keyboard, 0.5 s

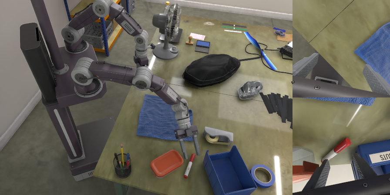R 245 1087 590, 24 61 -75, 95 0 30, 58. L -21 985 1102, 0 100 0, 35 0 -94, 110. Camera 1137, 1 74 67, 100 -1 0

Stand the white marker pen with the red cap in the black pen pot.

R> d1 f7 s4 q1
